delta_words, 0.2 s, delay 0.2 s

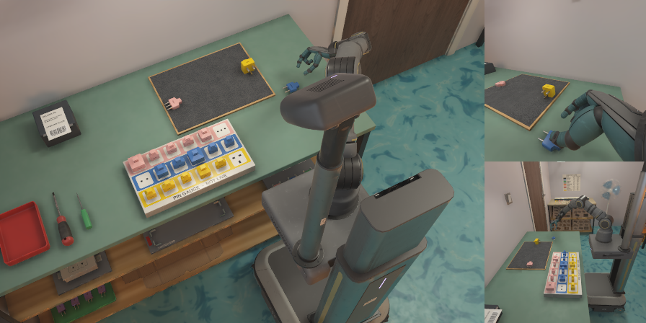R 174 1322 1179, -60 70 -39, -51 4 86, 17, tips 13 19 104, 13 60 106, 5 36 62. Base. Camera 1415, -2 85 52, 100 3 0

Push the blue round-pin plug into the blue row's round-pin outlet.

R right 16 down 16 away 15 tipaway 3 cw 5 close 1t500500501i500500500m500499500 B500500500
